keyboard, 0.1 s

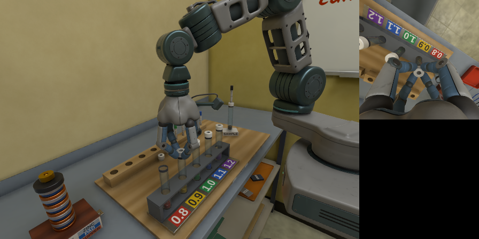R -12 259 429, 0 100 0, -82 0 -57, 17, tips 0 -19 155, 18 0 155, 0 17 155, -18 0 155. Base. Camera 424, -2 36 93, 100 6 0

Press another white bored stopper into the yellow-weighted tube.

> f2 x15
